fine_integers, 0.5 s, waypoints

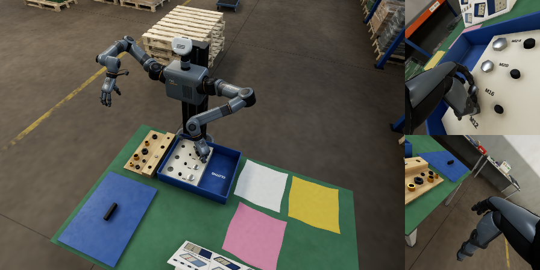R 429 -331 1059, 0 0 -100, 100 0 0, 96, tips 17 -13 122, 29 106 123, 6 107 125, -18 107 121. L 521 321 891, 0 0 -100, -47 -88 0, 14, tips 17 -25 108, 26 -65 109, 6 -45 64, -14 -43 57. Base. Camera 1229 587 1985, -61 -23 -76, -38 92 3
42910,-33104,105949,22208,22216,-7,9600,1685,-1271,12193,2906,10597,12349,560,10700,12461,-1797,10679,12108,52113,32089,89129,-30458,7662,38,1373,1732,-2461,10754,2557,-6469,10893,560,-4499,6357,-1358,-4309,5666,0,0,0

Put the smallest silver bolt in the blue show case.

42891,-33093,105965,22214,22210,-3,9600,1682,-1267,12195,2905,10594,12351,560,10697,12462,-1797,10676,12109,52133,32086,89534,-30465,7670,28,1694,1734,-2356,10754,2550,-6757,10930,560,-4456,6359,-1344,-4271,5664,25,1,1
